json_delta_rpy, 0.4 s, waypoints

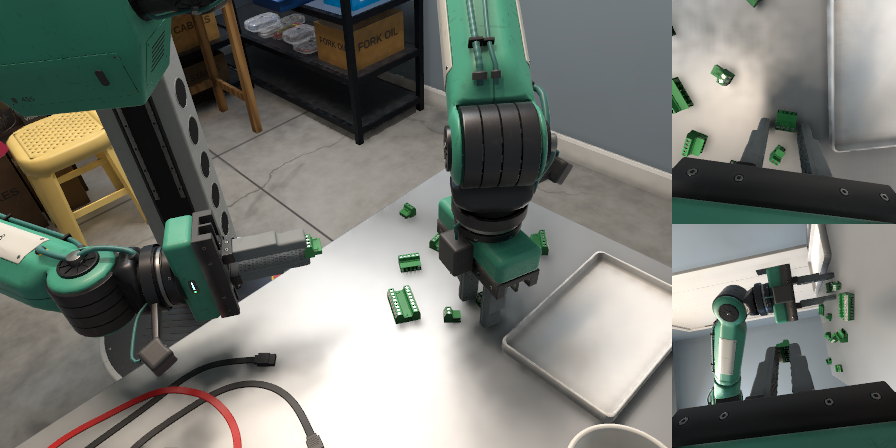R 549 424 114, -19 98 0, -1 0 -100, 14. L 552 616 12, -1 0 -100, 92 38 -1, 32. Camera 939 515 473, -76 -9 -64, -2 99 -12

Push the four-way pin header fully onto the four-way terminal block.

{"right": {"position": {"x": -0.2, "y": 0.1, "z": 0.0}, "rotation": {"roll": 0.0, "pitch": -0.1, "yaw": 0.0}, "grip": 0.00}, "left": {"position": {"x": 0.2, "y": -0.1, "z": 2.6}, "rotation": {"roll": 0.1, "pitch": -0.1, "yaw": 0.0}, "grip": 0.00}}
